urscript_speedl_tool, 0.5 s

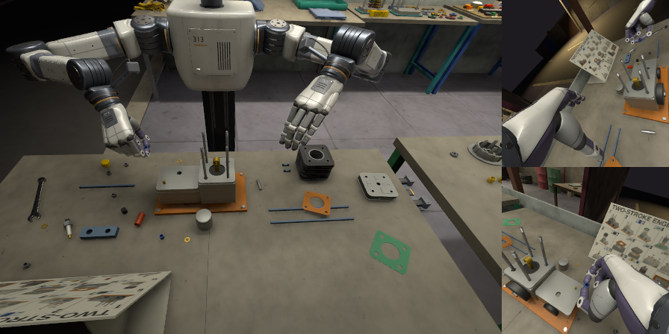R -251 441 466, 41 91 9, 22 0 -97, 1, tips 18 35 106, 19 56 108, 7 45 64, -10 42 57, -22 41 52. L 132 353 460, -11 99 -13, 64 17 75, 96, tips 15 12 123, 21 -106 124, 4 -106 125, -13 -107 122, -28 -104 102. Base. Camera 626, 3 72 69, 100 -5 0

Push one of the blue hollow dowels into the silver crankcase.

speedl(in_tool([0.214, 0.079, -0.013, 0.12, -0.01, -0.25]), a=5) # right
rq_move(255) # right
set_thumb([0.000, 0.000, 0.000]) # right
set_index([0.000, 0.000, 0.000]) # right
set_middle([0.000, 0.000, 0.000]) # right
set_ring([0.000, 0.000, 0.000]) # right
set_little([0.000, 0.000, 0.000]) # right
speedl(in_tool([0.000, 0.000, 0.000, 0.00, 0.00, 0.00]), a=5) # left
rq_move(0) # left
set_thumb([0.000, 0.000, 0.000]) # left
set_index([0.000, 0.000, 0.000]) # left
set_middle([0.000, 0.000, 0.000]) # left
set_ring([0.000, 0.000, 0.000]) # left
set_little([0.000, 0.000, 0.000]) # left
set_base([0.000, 0.000, 0.000])
